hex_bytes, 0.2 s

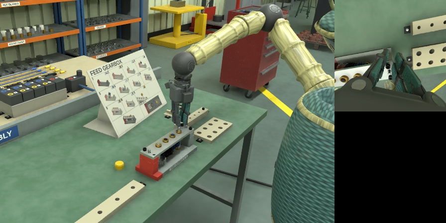R 77 595 1162, 1 100 0, 89 -1 45, 20. Base. Camera 1527, 2 44 90, 100 -4 0

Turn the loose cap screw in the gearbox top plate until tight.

7ED7967FE8008042ADD2B800800800
